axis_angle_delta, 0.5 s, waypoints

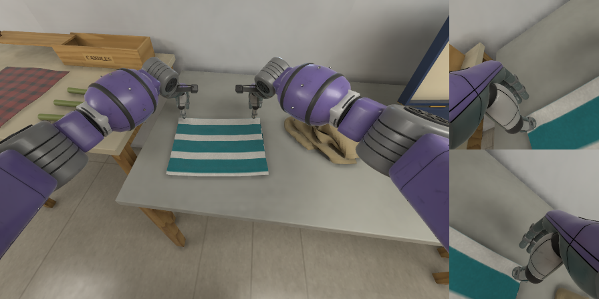R 703 -104 63, 0 0 -100, 100 0 0, 35, tips 15 22 125, 21 72 125, 4 72 125, -13 72 122. L 704 145 62, 0 0 -100, -100 0 0, 34, tips 15 -22 125, 21 -71 126, 4 -72 125, -13 -72 122. Base. Head 0 52. Camera 172 0 511, 61 0 -79, 0 -100 0

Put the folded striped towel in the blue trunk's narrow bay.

right position: -2.6 2.6 1.0; rotation: -0.01 -0.01 1.00 21.9; gripper: 3.7; thumb: 0.0 -0.3 0.0; index: 0.0 0.1 0.0; middle: 0.0 0.2 0.0; ring: 0.0 0.2 0.0
left position: -6.5 -2.5 1.0; rotation: -0.01 0.00 -1.00 21.7; gripper: 3.7; thumb: 0.0 0.3 0.0; index: 0.0 -0.2 0.0; middle: 0.0 -0.2 0.0; ring: 0.0 -0.2 0.0
head: 0.0 -0.1
